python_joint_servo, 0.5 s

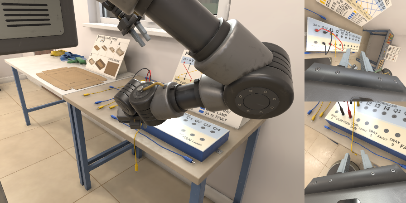R joints 47 41 -119 126 25 -57 53, 350 -115 835, 48 42 -77, 66 -75 0, 33. L joints 89 34 -91 115 -47 -10 -8, 526 41 1089, 26 -62 -74, 0 -77 64, 30. Torso joints 831. Base. Camera -83 -600 1208, 66 64 -40, 70 -71 1
right.servo_j([0.826, 0.717, -2.079, 2.198, 0.431, -0.987, 0.924])
right.gripper.move(0.033)
left.servo_j([1.549, 0.592, -1.595, 2.011, -0.820, -0.183, -0.138])
left.gripper.move(0.030)
torso.move(0.831)
base.move(0.000, 0.000, 0.000)

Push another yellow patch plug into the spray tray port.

right.servo_j([0.372, 0.474, -1.960, 1.901, 1.128, -0.990, 0.467])
left.servo_j([1.550, 0.590, -1.594, 2.007, -0.821, -0.180, -0.137])
torso.move(0.830)
